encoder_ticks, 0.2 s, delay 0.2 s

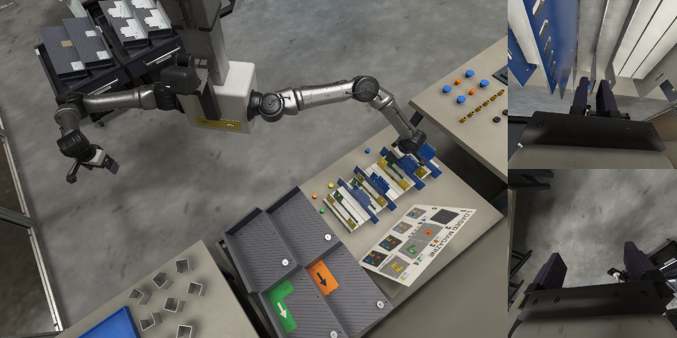R joints 113 68 -86 113 108 -109 49, 420 -361 451, 0 0 -100, 0 -100 0, 94. L joints 70 113 -117 63 121 -65 -17, 3 823 128, -10 -14 -98, 71 -70 3, 17. Torso joints 262. Base. Camera 774 389 1385, -42 -16 -89, -20 98 -8
3332,2820,1065,3335,3281,808,2602,94,2841,3339,714,2764,3429,1306,1855,17,262,0,0,2048

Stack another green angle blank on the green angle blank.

3332,2820,1065,3335,3281,808,2602,94,2857,3327,681,2756,3440,1323,1852,0,262,0,0,2048
